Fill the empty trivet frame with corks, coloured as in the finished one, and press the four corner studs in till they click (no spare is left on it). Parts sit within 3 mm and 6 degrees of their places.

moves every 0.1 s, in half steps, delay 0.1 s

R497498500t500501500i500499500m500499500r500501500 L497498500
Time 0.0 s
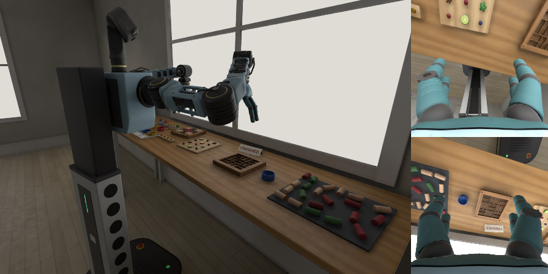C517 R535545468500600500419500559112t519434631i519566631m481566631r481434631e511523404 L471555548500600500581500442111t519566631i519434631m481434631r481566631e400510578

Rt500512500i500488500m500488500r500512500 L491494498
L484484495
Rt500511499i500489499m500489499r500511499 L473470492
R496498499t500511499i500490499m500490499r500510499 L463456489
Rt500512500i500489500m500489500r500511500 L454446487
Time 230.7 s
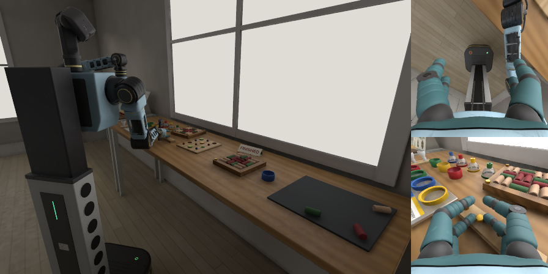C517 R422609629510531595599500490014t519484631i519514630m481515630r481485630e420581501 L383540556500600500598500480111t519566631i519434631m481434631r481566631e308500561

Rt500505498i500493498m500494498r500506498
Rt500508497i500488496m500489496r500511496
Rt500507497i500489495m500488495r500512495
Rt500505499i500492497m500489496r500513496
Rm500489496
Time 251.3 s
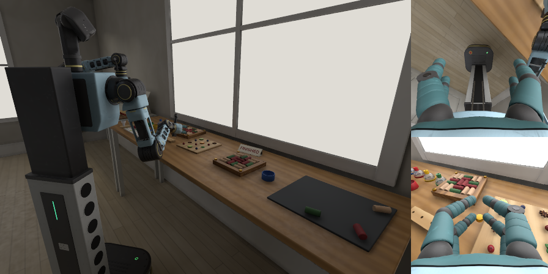C517 R465594598539531587591500459010t519487631i519513631m481514631r481486631e439586472 L383540556500600500598500480111t519566631i519434631m481434631r481566631e308500561

R607500416501522498500e522494441
R610498416501522498500m500495498e524490445
R610500416501522498500e523488447
R609498414500522500500e519486452
R609500414498522499500e517486455
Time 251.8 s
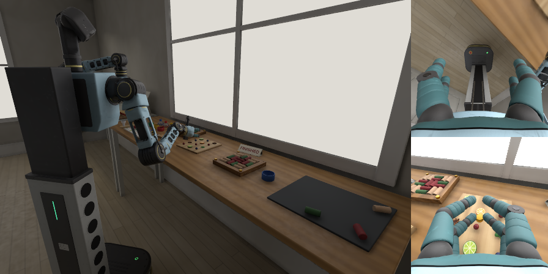C517 R486594581550531581585501447010t519487631i519513631m481514631r481487631e443584462 L383540556500600500598500480111t519566631i519434631m481434631r481566631e308500561

R606498415498522499500e517484458
R607498416501522498500m500495499e516484462
R606498415501522498500e517484465
R606500415501522498500e517484468
R606498415500522500500m500494498r500505499e518482473
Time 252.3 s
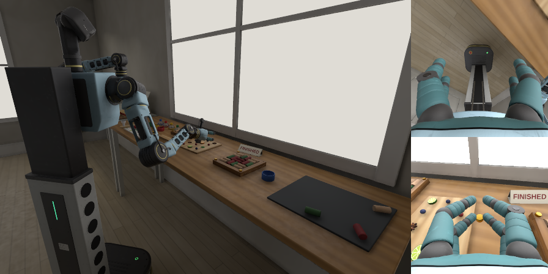C517 R509595563562531572576500435010t519487631i519513631m481514631r481486631e447581452 L383540556500600500598500480111t519566631i519434631m481434631r481566631e308500561

R606498415500522500500e520482477
R606498415498522499500e520482480
R605498416498522499500r500506498e522484484
R605498416500522500500e524484488
R605498416500522500500m500494498e525482491
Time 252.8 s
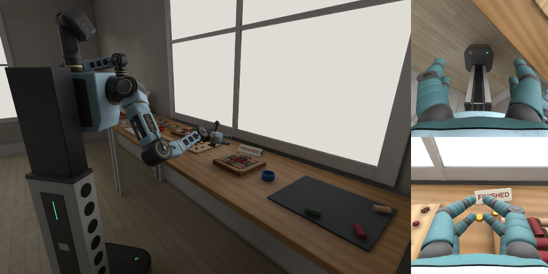C517 R533595545572531562565500424010t519487631i519513631m481513631r481486632e452576445 L383540556500600500598500480111t519566631i519434631m481434631r481566631e308500561

R605498416500522500500e526482495
R605496416500522497500e528482499
R605500416500522500500e530482503
R605502416500522500500e534482508
R598506422500520500500r500507497e533484513
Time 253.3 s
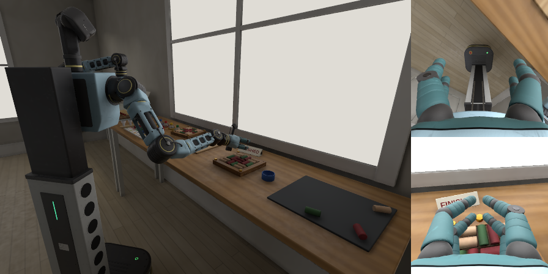C517 R556595527581531550553500415010t519487631i519513631m481513631r481486631e458572444 L383540556500600500598500480111t519566631i519434631m481434631r481566631e308500561

R586512430498518499500e529488518
R567518443498516499500e521494521
R545524461m500493497
R524524478500506500500
R510514490
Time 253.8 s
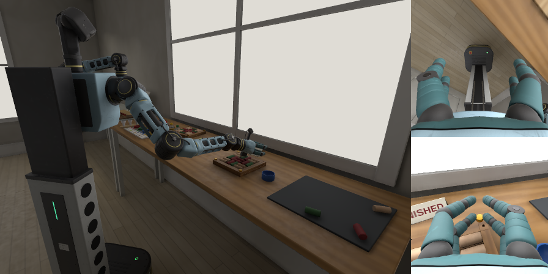C517 R574598512586531540542500409010t519487631i519513631m481513631r481487631e464569446 L383540556500600500598500480111t519566631i519434631m481434631r481566631e308500561

R501506496
Rr500507498
hold
hold
hold
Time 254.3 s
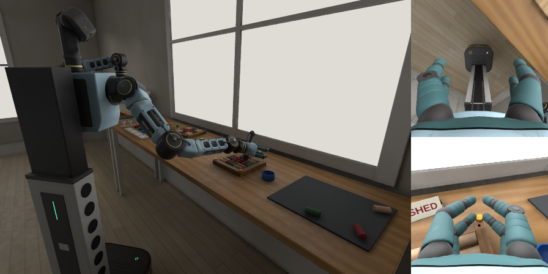C517 R575600511587531539541500409010t519487631i519513631m481513631r481486631e465569448 L383540556500600500598500480111t519566631i519434631m481434631r481566631e308500561

hold
R496496499
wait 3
R498498499r500508497
R498502499
R498506499
R496510499
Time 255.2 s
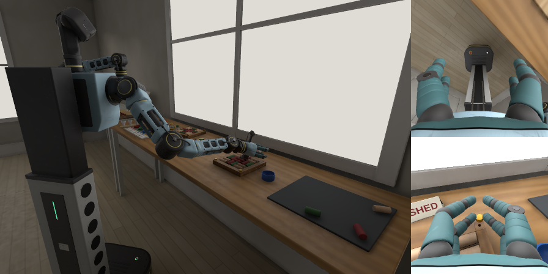C517 R575600511587531539541500409010t519487631i519513631m481513631r481487631e464570448 L383540556500600500598500480111t519566631i519434631m481434631r481566631e308500561

R496512499
R496512499
R498512499
R498512499
R498510499m500493498
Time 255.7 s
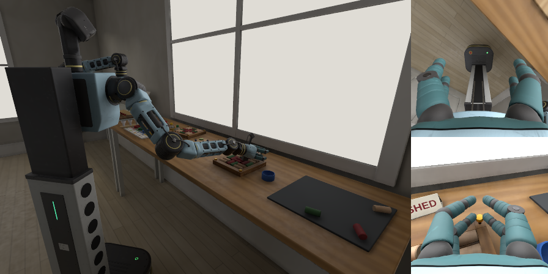C517 R575603511587531539541500409010t519487631i519513631m481513631r481487631e464571450 L383540556500600500598500480111t519566631i519434631m481434631r481566631e308500561

R497510498
R497508498
Rr500508497
R498502499
Rm500492497
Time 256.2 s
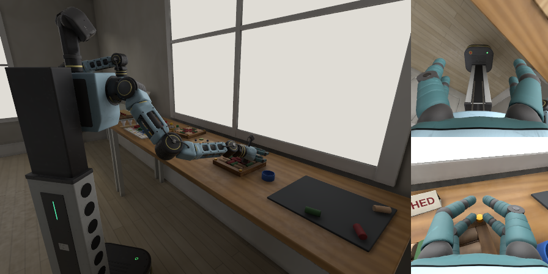C517 R575606511587531539541500409010t519487631i519513631m481514631r481487631e463572451 L383540556500600500598500480111t519566631i519434631m481434631r481566631e308500561

hold
hold
Rt500497500i500503500m500495497r500505497
Rt500496500i500505500m500497497r500503497
Rt500496500i500504500m500498498r500502497
Rm500499498r500501498
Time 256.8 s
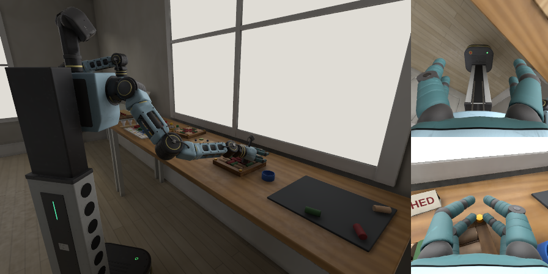C517 R575606511587531539541500409014t519485631i519515631m481514631r481487630e463572451 L383540556500600500598500480111t519566631i519434631m481434631r481566631e308500561

Rm500499499r500501499
R497494498m500500499r500500499
R497490498r500499500
R498488499m500501500
R500488500m500501501r500499501
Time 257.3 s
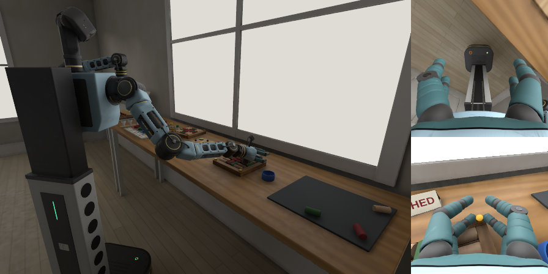C517 R575606511587531539541500409019t519482631i519517631m481515629r481485629e463572451 L383540556500600500598500480111t519566631i519434631m481434631r481566631e308500561

R500490500m500502501r500498501
Rm500502501r500498501
Rm500502501r500498501
Rt500502500i500498500m500500501r500500501
Rt500505500i500495500m500496501r500503501
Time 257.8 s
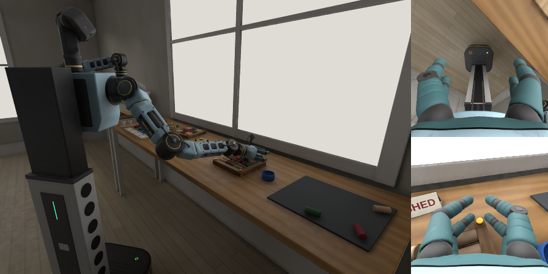C517 R575604511587531539541500409019t519482631i519517631m481517631r481483630e464571450 L383540556500600500598500480111t519566631i519434631m481434631r481566631e308500561

hold
Rt500505500i500495500m500495500r500505500
Rt500505500i500495500m500494500r500505500
Rt500505500i500495500m500494500r500505500
Rt500505500i500495500m500494500r500505500
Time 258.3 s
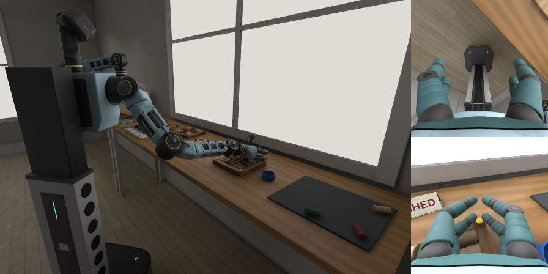C517 R575604511587531539541500409005t519490631i519511631m481511631r481488631e464571450 L383540556500600500598500480111t519566631i519434631m481434631r481566631e308500561

Rt500505500i500495500m500494500r500505500
Ri500496500r500505500
Rt500504499i500494498m500494498r500505498
R498500499t500504498i500493497m500493497r500506497
R498506499t500505498i500493497r500506497
R498512499t500504498
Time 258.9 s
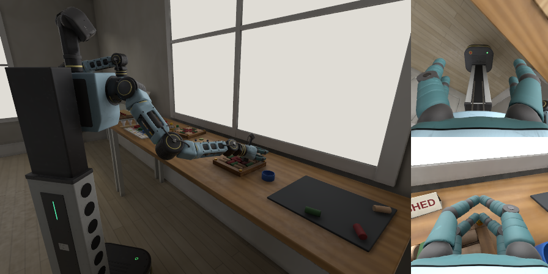C517 R575604511587531539541500409000t519494631i519507632m481505632r481493631e464571450 L383540556500600500598500480111t519566631i519434631m481434631r481566631e308500561

R496516499
R497518498
R497522498i500494497
R498524499
R500526497t500503498m500494497r500505498
